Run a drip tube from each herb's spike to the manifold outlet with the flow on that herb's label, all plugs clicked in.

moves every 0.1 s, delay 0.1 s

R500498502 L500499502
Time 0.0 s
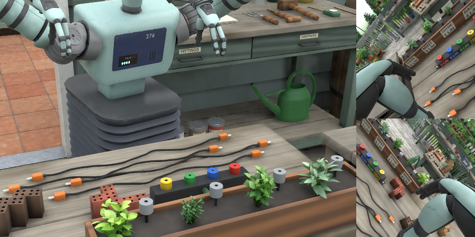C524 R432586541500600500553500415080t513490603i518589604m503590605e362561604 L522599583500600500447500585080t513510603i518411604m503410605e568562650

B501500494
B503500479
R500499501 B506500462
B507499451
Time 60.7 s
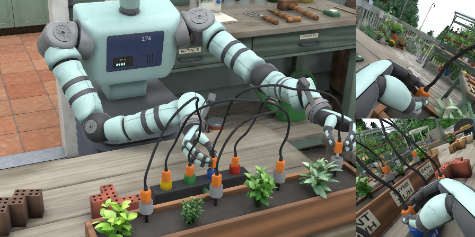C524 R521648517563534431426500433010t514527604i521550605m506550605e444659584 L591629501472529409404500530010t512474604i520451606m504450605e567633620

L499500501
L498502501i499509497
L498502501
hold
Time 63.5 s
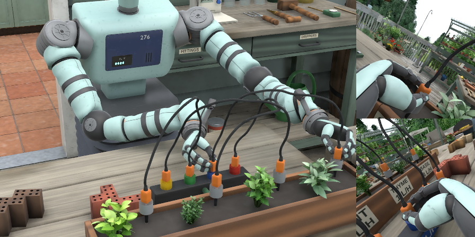C524 R521652518563533430426498433010t518530604i521552606m507552606e444659584 L590634502472523407405505529009t517470603i521448607m507448605e564637619

R499501501t499498499i500501499m499501500 L501501502501500500500t499502500m499499500
R496497504501500500500t499498500i499501499m499501500 L502497507t499502500i499499500m499499500
R492492511500500499500t499496500i500504499m499504500 L502492515500500500500t499504500i499497499m499496500
R488487518t497490501i499508500m499509500 L502487523t498510500i499491499m499490499
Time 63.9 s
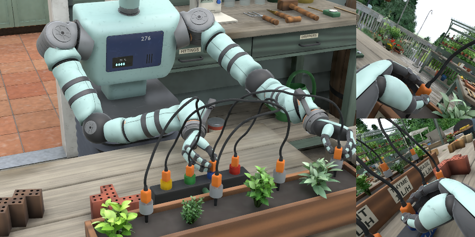C524 R521652518563533430426498433015t517527603i522555606m507554606e444661585 L590634502472523407405505529015t516473604i521446607m507446606e565639621

R486482527t497485501i499512500m499513500 L499481531t497515500i499488499m499486499e516508523
R485481534t497484501i498514500m500515500 L495481537t497517501i500486500m500485500e517509528
R484480538m500509499e496510513 L492481541t498511500i500490499m500491500e516510531
R482480539e495507508 L491480543500500500500t499506500e515509531
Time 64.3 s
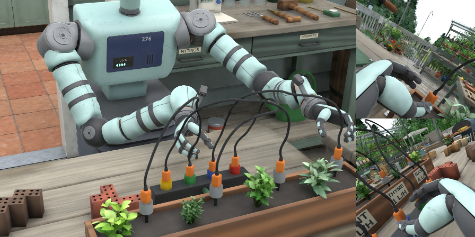C524 R515646529564532430426499433041t514513605i521567606m505567606e441666591 L591628515473523407404505529042t514487604i520433606m505432605e572644632

R481482536e495506506 L491482541e513507529
R482484530t499499500e497505507 L492484535e511503524
R485488522e497503504 L494487525
R490492514e498501501 L496491516
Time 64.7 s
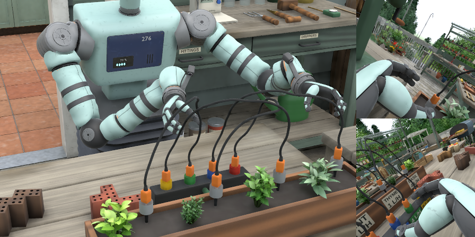C524 R508638544564532430426499433051t513507605i520572606m506571605e439670595 L587620532473523406404505529052t513493604i520428605m506428605e578647645

R495496506e500501501 L498496507
hold
L499499500
hold
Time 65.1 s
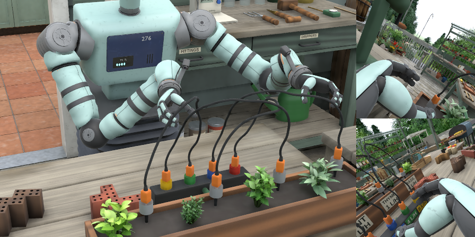C524 R505636548563532430426499433052t513507605i520572606m506571605e439670595 L587618536473523407404505529052t513493604i520428605m506428605e580647648

hold
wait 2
R499500501 L499500500
hold
hold
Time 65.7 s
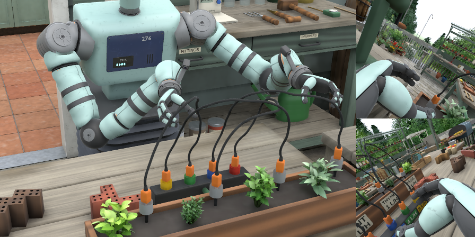C524 R505636548563532430426499433052t513507605i520572606m506571605e439670596 L587618536473523407404505529052t513493604i520428605m506428605e580647648

hold
hold
hold
hold
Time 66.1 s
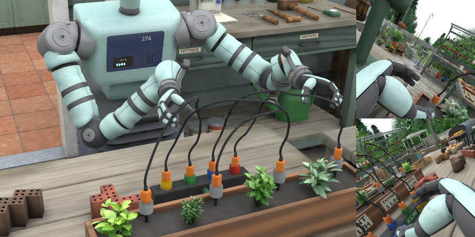C524 R505636548563532430426499433052t513507605i520572606m506571605e439670596 L587618536473523407404505529052t513493604i520428605m506428605e580647648

hold
hold
hold
hold
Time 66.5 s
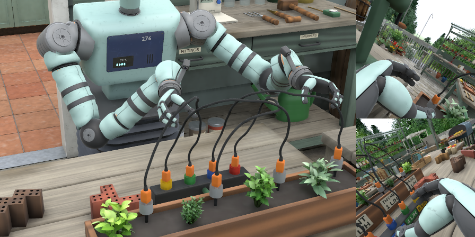C524 R505636548563532430426499433052t513507605i520572606m506571605e439670596 L587619536473523407404505529052t513493604i520428605m506428605e580647648

done
